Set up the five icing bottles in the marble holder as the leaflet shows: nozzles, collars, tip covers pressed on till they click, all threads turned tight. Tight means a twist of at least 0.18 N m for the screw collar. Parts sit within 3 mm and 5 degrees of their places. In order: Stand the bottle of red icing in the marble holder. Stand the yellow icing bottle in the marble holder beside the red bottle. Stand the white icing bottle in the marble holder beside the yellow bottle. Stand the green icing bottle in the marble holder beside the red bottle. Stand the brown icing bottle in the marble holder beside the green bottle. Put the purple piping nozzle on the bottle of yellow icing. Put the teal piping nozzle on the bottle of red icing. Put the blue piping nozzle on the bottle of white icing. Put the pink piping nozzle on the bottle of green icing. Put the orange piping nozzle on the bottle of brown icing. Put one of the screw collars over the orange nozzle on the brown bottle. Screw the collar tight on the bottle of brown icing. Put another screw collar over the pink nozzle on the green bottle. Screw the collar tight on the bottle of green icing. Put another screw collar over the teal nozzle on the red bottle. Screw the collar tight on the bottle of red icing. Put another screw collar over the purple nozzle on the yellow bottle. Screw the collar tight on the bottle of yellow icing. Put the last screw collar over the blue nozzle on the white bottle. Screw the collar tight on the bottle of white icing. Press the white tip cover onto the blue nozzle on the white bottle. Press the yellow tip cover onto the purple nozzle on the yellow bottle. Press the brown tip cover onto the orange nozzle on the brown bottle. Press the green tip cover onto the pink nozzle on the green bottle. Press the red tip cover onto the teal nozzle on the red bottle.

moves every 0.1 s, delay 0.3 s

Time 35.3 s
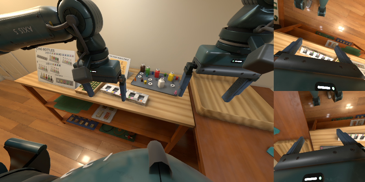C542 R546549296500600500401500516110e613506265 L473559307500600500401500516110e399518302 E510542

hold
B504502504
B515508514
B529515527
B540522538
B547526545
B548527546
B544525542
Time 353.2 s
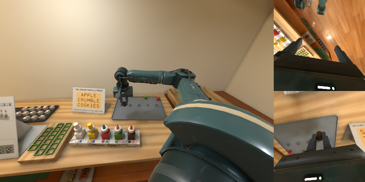C532 R480598365499599512400500492020e553547349 L420563246500600500434500425110e384521182 E452531

R503474488500502500500
R503475489500503499500
R504480485500503499500
R508490476500505500500
R511499467500507500500
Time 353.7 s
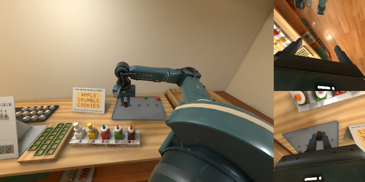C532 R484588353500599511400500501020e558544348 L420563246500600500434500425110e384521182 E452531

R513505458499509500500e506496497
R514508455499510500500e504497498
R512510461499509500500
R509514471499506500500
R505517483499503500500
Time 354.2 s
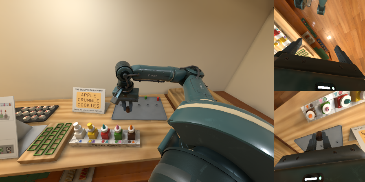C532 R489586336502599511401500513020e559542347 L420562246500600500434500425110e385521181 E452532

R502517493
R500511498500501500500
R500505500
hold
hold
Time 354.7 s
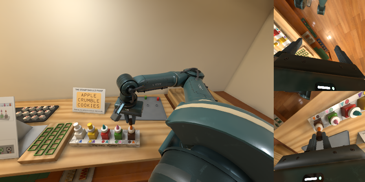C532 R492593325503599510402500521020e560544347 L420563246500600500434500425110e384521182 E452531

hold
R500501500500499500500
R500503500
R500504500
R500505500
R500506500
R500506500
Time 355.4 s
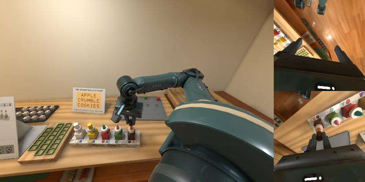C532 R492594325503599511402500521020e560545347 L420563246500600500434500425110e384521181 E452531

R500506500
R500506500
R500506500
R500506500
R500506500
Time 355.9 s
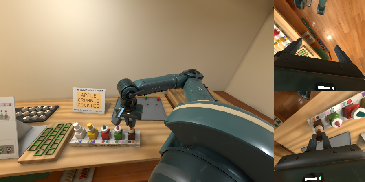C532 R492598325503599510402500521020e560546347 L420563246500600500434500425110e384521181 E452531

R500505500
R500505500
R500505500
R500505500
R500505500
